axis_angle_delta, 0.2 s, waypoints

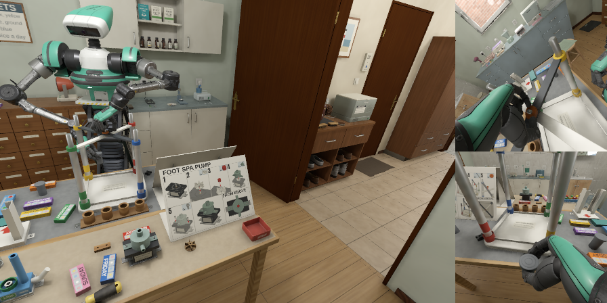R 295 20 97, -7 57 -82, 99 12 -1, 20, tips 15 27 124, 24 62 125, 5 63 125, -10 43 56, -22 42 51. L 510 151 327, 1 0 -100, -41 91 0, 12, tips 17 -28 107, 18 -65 108, 6 -45 63, -10 -43 56, -22 -42 51. Base. Camera 1582 509 772, -88 19 -44, 17 98 8

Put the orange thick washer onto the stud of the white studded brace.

right position: 0.0 0.0 0.0; gripper: 0.5; thumb: 0.1 1.9 -0.6; index: -0.2 -1.0 -0.3; middle: 0.1 -0.8 -0.3; ring: 0.0 0.0 0.0; little: 0.0 0.0 0.0
left position: 0.0 0.0 0.0; gripper: 0.0; thumb: 0.0 -0.4 -0.2; index: 0.1 0.7 -0.3; middle: 0.0 0.0 0.0; ring: 0.0 0.0 0.0; little: 0.1 0.1 0.1
